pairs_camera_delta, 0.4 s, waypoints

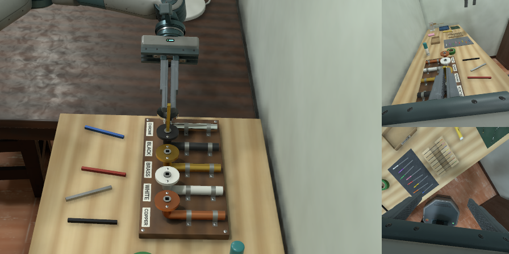R -283 274 683, -6 75 66, -69 45 -57, 128. L -48 -47 1235, 0 91 -42, -100 -3 -6, 6. Camera 922, 6 -75 -66

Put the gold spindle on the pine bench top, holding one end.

R: position x=+0 y=+0 z=+0 rotation rx=+0.0 ry=+0.1 rz=-0.1 | L: position x=+1 y=-10 z=-9 rotation rx=+0.1 ry=+0.3 rz=-0.3 grip=-6
